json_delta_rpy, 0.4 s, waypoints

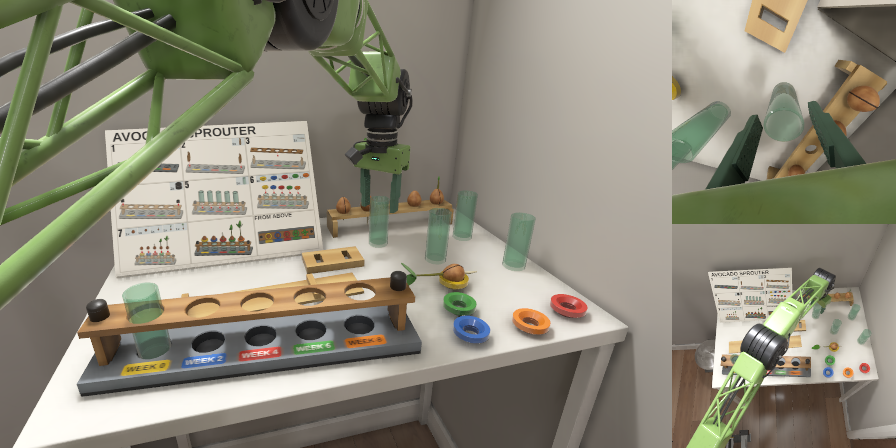R 1128 -159 93, 0 0 -100, 38 92 0, 61. Base. Camera 323 -252 402, 89 21 -40, 23 -97 -1

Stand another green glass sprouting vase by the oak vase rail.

{"arm": {"position": {"x": 0.0, "y": 0.0, "z": -8.0}, "rotation": {"roll": 0.0, "pitch": -0.1, "yaw": 0.0}}, "base": {"forward": -0.1, "left": -0.2, "turn_left": 0.0}}
